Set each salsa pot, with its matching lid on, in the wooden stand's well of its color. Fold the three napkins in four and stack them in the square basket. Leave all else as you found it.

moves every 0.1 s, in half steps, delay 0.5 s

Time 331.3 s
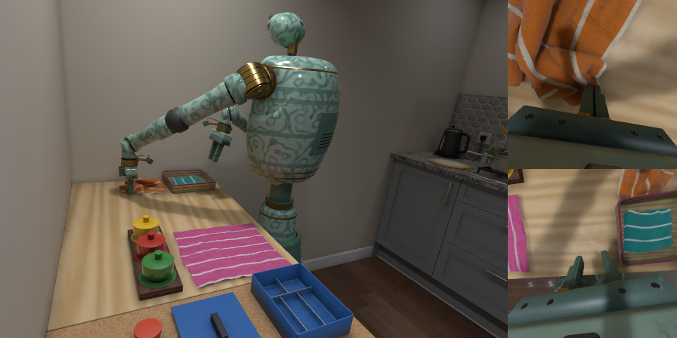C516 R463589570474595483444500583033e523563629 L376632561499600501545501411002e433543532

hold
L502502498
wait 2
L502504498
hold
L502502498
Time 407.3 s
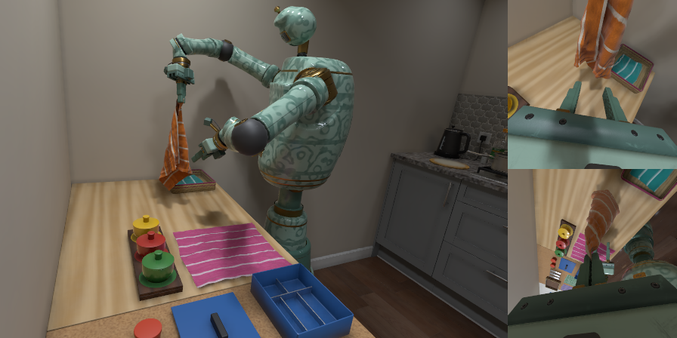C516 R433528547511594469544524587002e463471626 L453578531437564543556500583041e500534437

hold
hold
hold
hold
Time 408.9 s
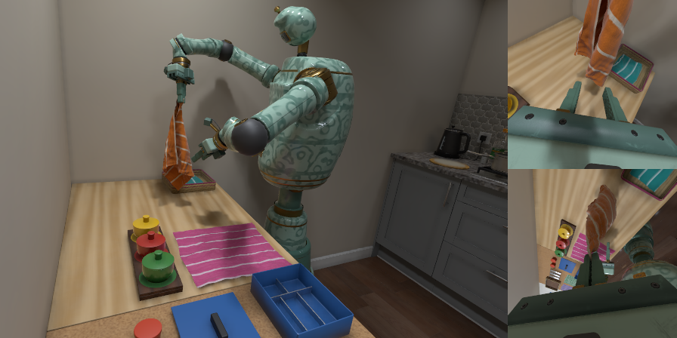C516 R433528547511594469544524587002e463471626 L453578531437564543556500583041e500534437

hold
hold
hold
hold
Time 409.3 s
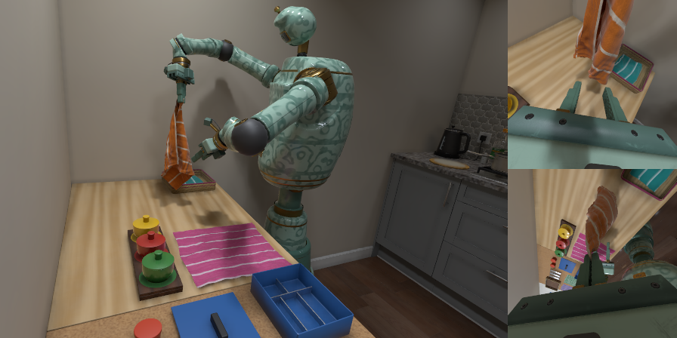C516 R433528547511594469544524587002e463471626 L453578531437564543556500583041e500534437

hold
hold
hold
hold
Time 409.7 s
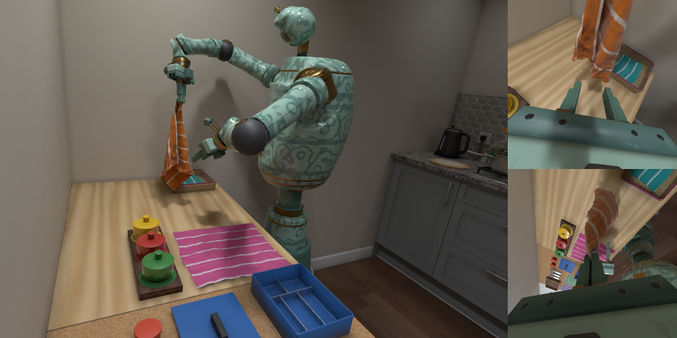C516 R433528547511594469544524587002e463471626 L453578531437564543556500583041e500534437

Re494514501
Re487540508
Re480562509
Re481570507
Re482568499
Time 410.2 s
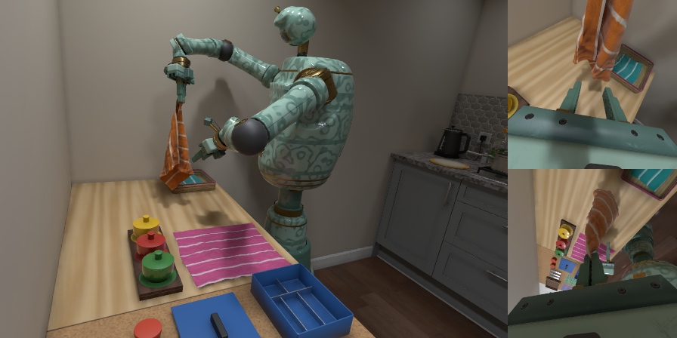C516 R433528547511594469544524587002e463471626 L453578531437564543556500583041e500534437

Re485566495 Le500500502
Re488568490
Re490564486
Re493566481
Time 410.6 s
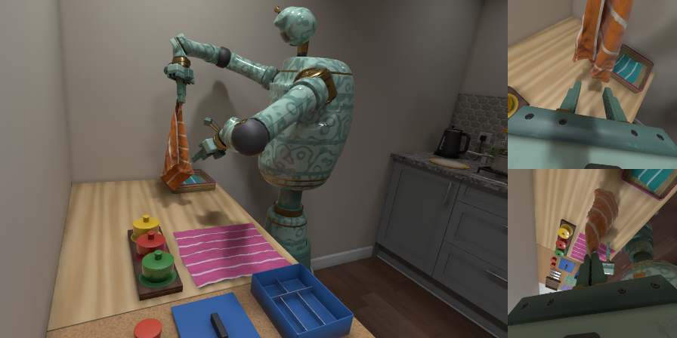C516 R433528547511594469544524587002e461478628 L453578531437564543556500583041e500534437

Re494564473
R502500500502502500500e497560471
Re499550471
hold
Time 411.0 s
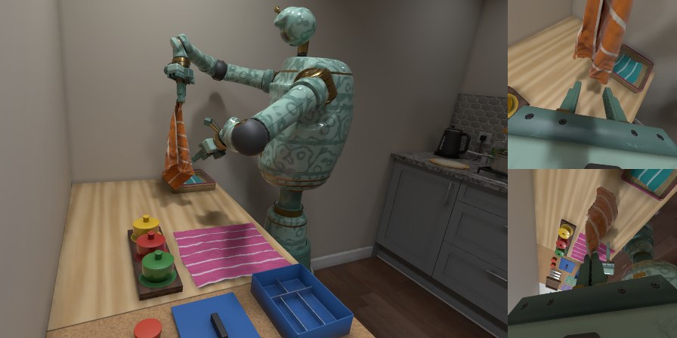C516 R433528547511594468544524587002e458493627 L453578531437564543556500583041e500534437

hold
hold
hold
hold
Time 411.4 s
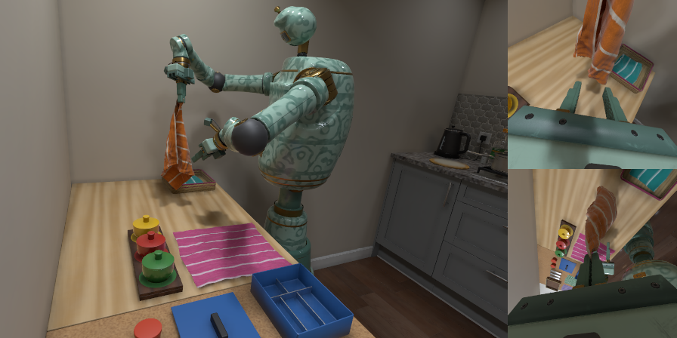C516 R433528547511594469544523587002e457507622 L453578531437564543556500583041e500534437

hold
hold
hold
hold
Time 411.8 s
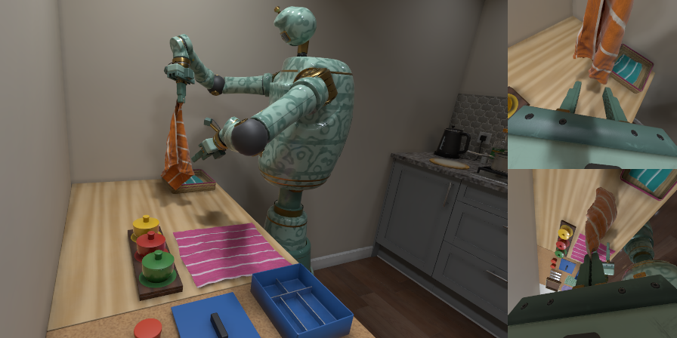C516 R433528547511594469544523587002e457510620 L453578531437564543556500583041e500534437

hold
hold
hold
R500500500498496500500 L502498498
